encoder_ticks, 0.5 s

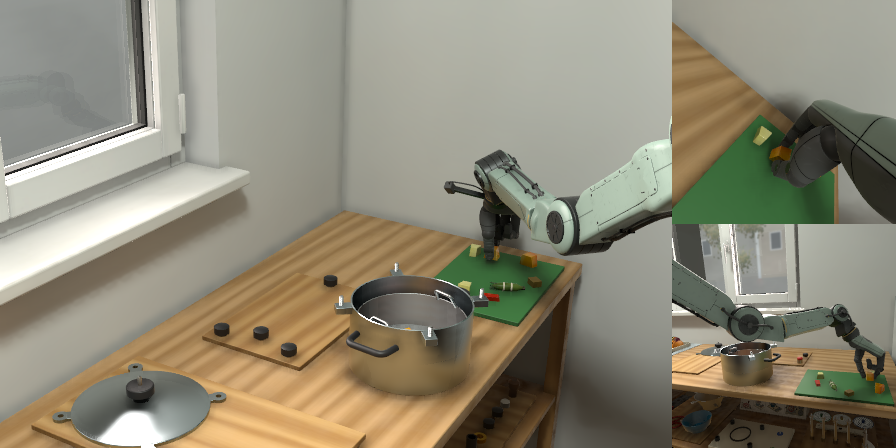R joints 27 45 49 -25 -66 45, 735 -402 818, 0 0 -100, 38 -92 0, 7, tips 20 37 148, 21 75 150, 8 52 85, -13 48 75. Torso joints 604. Base. Camera -448 1210 1662, 67 -64 -37, -68 -73 2
2352,2565,2601,1762,1292,2563,7,20,37,148,21,75,150,8,52,85,-13,48,75,604,0,0,2048

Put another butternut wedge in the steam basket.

2317,2474,2889,1775,1123,2474,0,21,46,145,22,65,148,8,53,78,-13,49,70,604,0,0,2048
